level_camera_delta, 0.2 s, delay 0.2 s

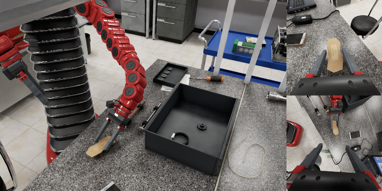R -333 450 605, 43 90 -5, 45 -26 -86, 80. L -163 694 617, -54 64 -55, -72 0 70, 53. Camera 732, 0 59 80, 100 -1 0

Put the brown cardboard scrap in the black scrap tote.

R500500500500500500500 L516464502499495500490
